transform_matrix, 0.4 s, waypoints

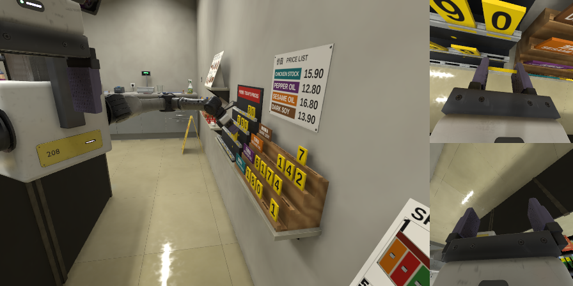R 518 -294 420, 0 0 -100, 0 -100 0, 94. L 455 609 181, 57 35 -75, 53 -85 0, 45. Base. Camera 757 -416 454, -35 88 -31, 93 38 2
right matrix: 1.000 0.000 0.000 0.518 0.000 -1.000 0.001 -0.294 0.000 -0.001 -1.000 0.420; gripper: 0.094
left matrix: 0.633 0.527 0.567 0.455 0.394 -0.850 0.350 0.609 0.666 0.002 -0.746 0.181; gripper: 0.045
base: 0.000 0.000 0.000

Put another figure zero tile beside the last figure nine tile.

right matrix: 1.000 0.000 0.000 0.518 0.000 -1.000 0.000 -0.294 0.000 0.000 -1.000 0.421
left matrix: 0.631 0.529 0.568 0.474 0.394 -0.849 0.353 0.635 0.668 0.001 -0.744 0.170; gripper: 0.035
